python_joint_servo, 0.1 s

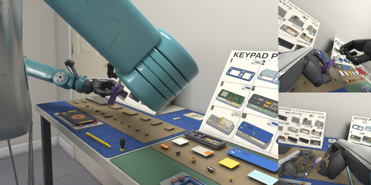R joints 47 27 -64 128 -163 87 -78, 423 -1 158, 6 55 -84, 97 -23 -8, 8, tips 17 31 106, 18 64 107, 6 44 74. L joints 27 44 -61 105 62 2 55, 429 34 101, -1 -96 -29, -100 3 -7, 8, tips 19 -30 107, 19 -62 109, 7 -45 63. Torso joints 335. Base. Camera 33 -585 252, 62 77 -19, 78 -62 4
right.servo_j([0.815, 0.464, -1.114, 2.228, -2.844, 1.513, -1.367])
right.gripper.move(0.008)
right.move_thumb(0.017, 0.031, 0.106)
right.move_index(0.018, 0.064, 0.107)
right.move_middle(0.006, 0.044, 0.074)
left.servo_j([0.473, 0.768, -1.073, 1.825, 1.075, 0.032, 0.960])
left.gripper.move(0.008)
left.move_thumb(0.019, -0.030, 0.107)
left.move_index(0.019, -0.062, 0.109)
left.move_middle(0.007, -0.045, 0.063)
torso.move(0.335)
base.move(0.000, 0.000, 0.000)

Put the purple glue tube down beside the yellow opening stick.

right.servo_j([0.859, 0.411, -1.099, 2.148, -2.740, 1.565, -1.392])
left.servo_j([0.475, 0.769, -1.075, 1.825, 1.075, 0.034, 0.961])
left.gripper.move(0.000)
left.move_thumb(0.020, -0.045, 0.100)
left.move_index(0.021, -0.044, 0.097)
